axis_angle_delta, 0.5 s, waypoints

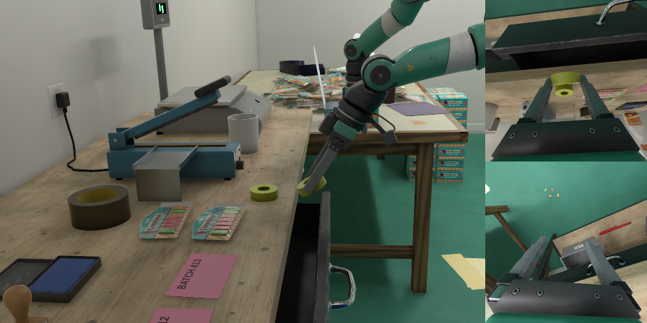R 391 -239 895, 0 0 -100, 0 100 0, 80. L 202 314 939, 45 26 -85, -49 87 0, 55. Base. Camera -329 1140 1279, 62 -73 -29, -77 -63 -6

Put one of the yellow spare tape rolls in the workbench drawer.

right position: 0.0 0.0 0.0; rotation: 0.30 0.94 0.13 0.1
left position: -1.1 -0.6 -4.0; rotation: -0.51 0.85 0.10 6.4; gripper: 4.5
base: 0.0 0.0 0.0
